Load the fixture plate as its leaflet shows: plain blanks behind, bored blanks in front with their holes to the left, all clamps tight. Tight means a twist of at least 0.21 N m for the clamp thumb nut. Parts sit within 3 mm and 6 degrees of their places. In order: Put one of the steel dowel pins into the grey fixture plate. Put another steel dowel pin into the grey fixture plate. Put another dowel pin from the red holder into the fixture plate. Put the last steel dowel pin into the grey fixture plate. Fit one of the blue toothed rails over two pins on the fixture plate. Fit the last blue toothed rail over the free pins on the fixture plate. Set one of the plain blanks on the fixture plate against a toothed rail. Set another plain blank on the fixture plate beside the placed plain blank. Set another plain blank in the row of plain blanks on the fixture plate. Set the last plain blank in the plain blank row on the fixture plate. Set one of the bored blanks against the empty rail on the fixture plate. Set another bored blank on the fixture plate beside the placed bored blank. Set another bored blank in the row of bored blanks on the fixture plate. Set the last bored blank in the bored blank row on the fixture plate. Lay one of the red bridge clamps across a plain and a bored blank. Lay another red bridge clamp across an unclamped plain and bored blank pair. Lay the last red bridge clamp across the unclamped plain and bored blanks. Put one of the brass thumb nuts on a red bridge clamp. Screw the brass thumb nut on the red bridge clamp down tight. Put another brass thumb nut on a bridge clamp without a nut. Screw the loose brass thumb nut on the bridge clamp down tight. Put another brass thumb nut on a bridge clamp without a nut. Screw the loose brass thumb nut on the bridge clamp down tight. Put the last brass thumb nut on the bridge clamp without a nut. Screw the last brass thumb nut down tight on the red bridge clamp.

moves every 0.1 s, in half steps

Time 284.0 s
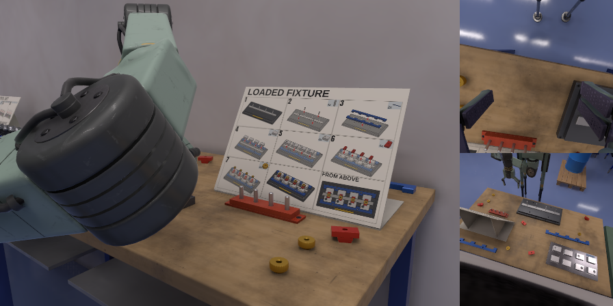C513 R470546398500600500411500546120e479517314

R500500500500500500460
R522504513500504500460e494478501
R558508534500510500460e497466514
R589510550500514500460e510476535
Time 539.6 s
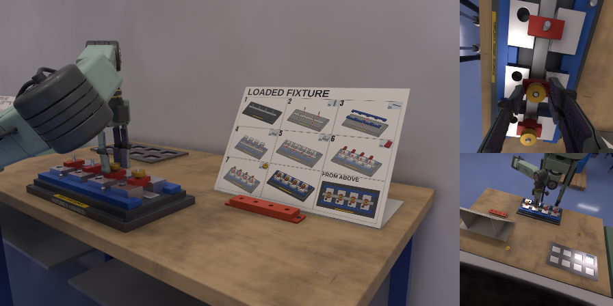C513 R431554460500600501550499587038e445513373

R500500500498390500500e501498502
R500500500500392500500e501502502
R500500500500388500500e498496500
R500500500500388500500e496492499
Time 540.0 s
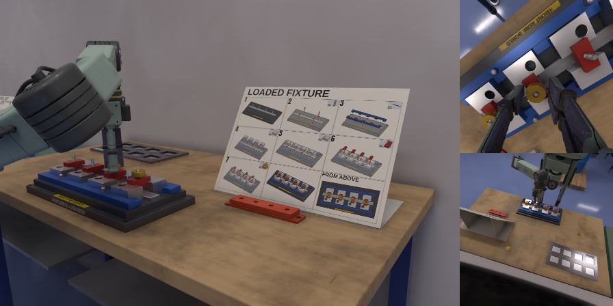C513 R431554460500600500462500592038e445513373

R500500500500390500500e500500500
R500500500500388500462e501502502
R500500500500390500500e514524509
R500500500500398500500
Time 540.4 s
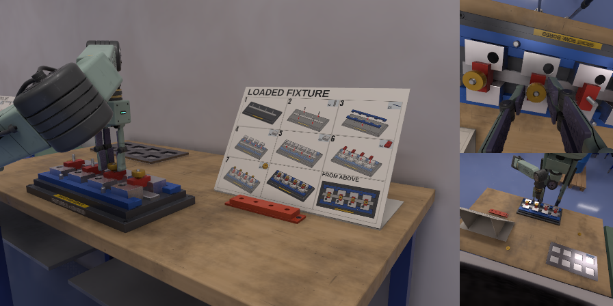C513 R431553460500600500407500536031e446514374

R502500500500434500500
R500500500500474500500
hold
hold
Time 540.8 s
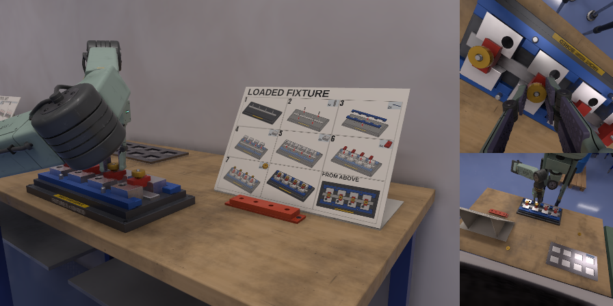C513 R431554460500600500400500507028e448520376

R500500500500546500500e482466488
R500500500500592500500
R500500502500612500500
R500500502500612500500e461432483
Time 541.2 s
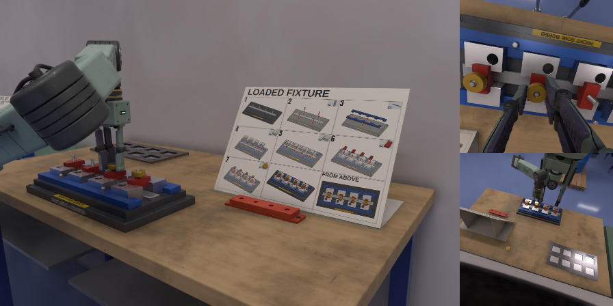C513 R431554460500600500418500557028e443511372

R500500500500608500500e470450489
R500500500500610500500e482474496
R500500500500612500500e492490498
R500500502500610500500e501500502
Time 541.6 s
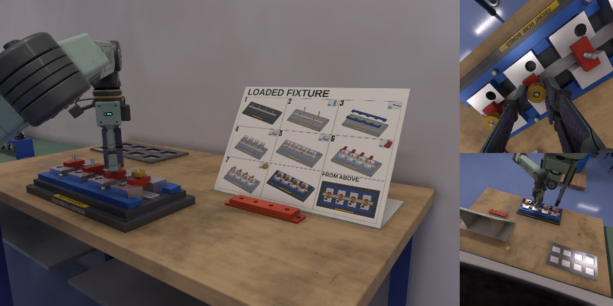C513 R431554460500600500474500597028e439504371

R501500502500610500500e503504503
R502500500500610500500e500498502
R502500500500612500500e498496500
R502500500500612500500e501500502
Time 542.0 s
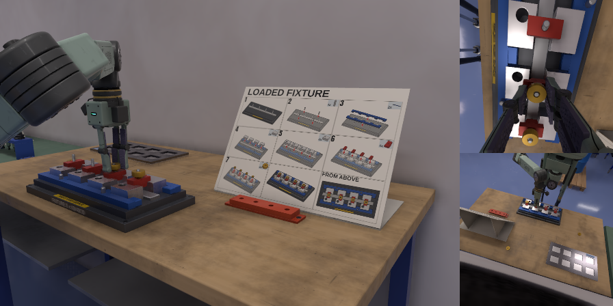C513 R431554460500600500552500585028e439504371

R502500500500612500500e503504503
R502500500500610500500e500500502
R502500500500610500500e498496501
R502500500500612500500e500500502
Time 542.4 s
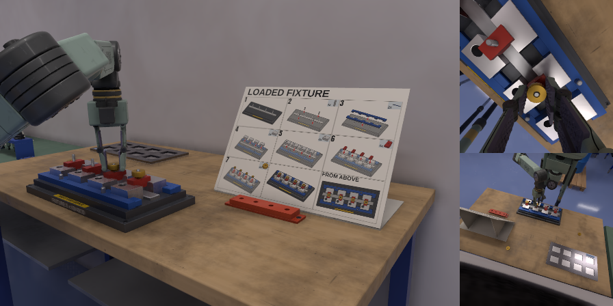C513 R431554460500600500599500510028e439503371

R502500500500612500500e501502502
R502500500500612500500e500498500
R502500500500610500500e500498500
R502500500500612500500e502502500
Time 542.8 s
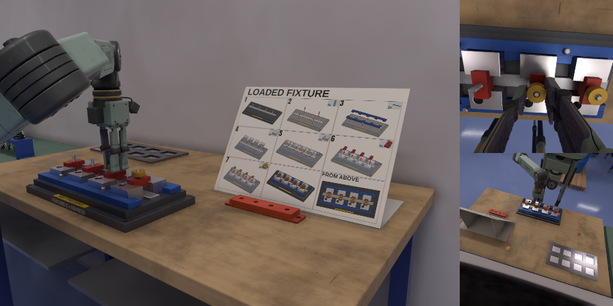C513 R431554460500600500576500435028e439503371

R500500500500612500500e502504500
R500500500500612500500e500498500
R500500500500612500500e498496500
R500500500500610500500e500500500
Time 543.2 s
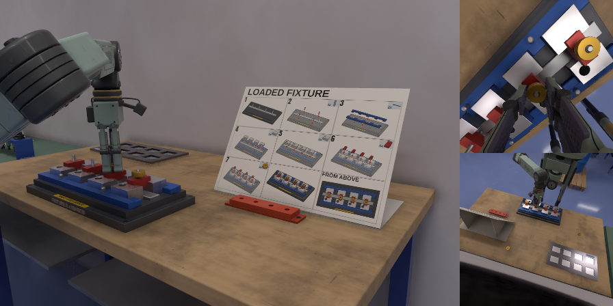C513 R431554460500600500503500400028e439503371

R500498500500610500500e502504500
R500498500500612500500e500500500
R500498500500612500500e498496500
R500498500500604500500e494492499
